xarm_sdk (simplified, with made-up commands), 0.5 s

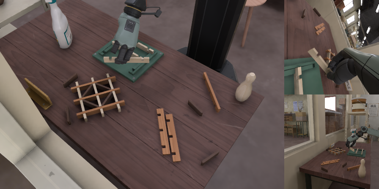R 615 -150 84, 25 -34 -91, 87 49 6, 3, tips 20 46 148, 31 67 150, 9 68 149, -14 51 67. Base. Camera 1151 296 777, -50 -33 -80, -52 85 -2
arm.set_servo_cartesian([614.9, -150.2, 84.0, 176.0, 24.7, 117.5])
arm.set_gripper_position(20)
arm.move_thumb(19.7, 45.9, 148.1)
arm.move_index(31.1, 67.0, 149.8)
arm.move_middle(9.3, 68.4, 149.1)
arm.move_ring(-14.2, 51.4, 67.1)
base.move(0.0, 0.0, 0.0)

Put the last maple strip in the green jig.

arm.set_servo_cartesian([599.3, -182.3, 83.0, 176.3, 24.6, 96.5])
arm.set_gripper_position(0)
arm.move_thumb(23.6, 76.1, 134.7)
arm.move_index(27.8, 52.0, 143.8)
arm.move_middle(7.3, 54.0, 142.2)
arm.move_ring(-14.3, 51.4, 67.0)
base.move(-0.1, 0.0, 0.0)
